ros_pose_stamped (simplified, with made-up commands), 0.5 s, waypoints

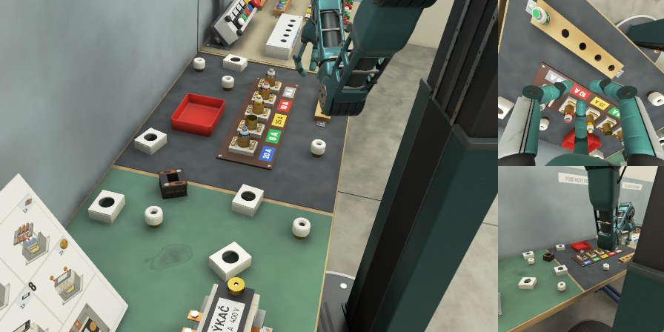R 79 -439 111, 0 0 -100, 26 97 1, 32, tips 0 -25 152, 21 12 152, -21 12 152. Base. Camera 423 771 749, -12 -77 -62, -99 10 8
pose: {position: {x: 0.0788, y: -0.4386, z: 0.1112}, orientation: {x: 0.129, y: 0.992, z: 0.003, w: 0.002}}
gripper: {position: 0.0325}
thumb: {thumb_x: 0.0000, thumb_y: -0.0247, thumb_z: 0.1524}
index: {index_x: 0.0212, index_y: 0.0122, index_z: 0.1522}
middle: {middle_x: -0.0212, middle_y: 0.0122, middle_z: 0.1523}
base: {forward: 0.0000, left: 0.0000, turn_left: 0.000}

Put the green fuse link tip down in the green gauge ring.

pose: {position: {x: -0.0096, y: -0.5355, z: 0.0900}, orientation: {x: 0.206, y: 0.979, z: -0.001, w: 0.002}}
thumb: {thumb_x: 0.0000, thumb_y: -0.0248, thumb_z: 0.1524}
index: {index_x: 0.0215, index_y: 0.0119, index_z: 0.1522}
middle: {middle_x: -0.0212, middle_y: 0.0124, middle_z: 0.1522}
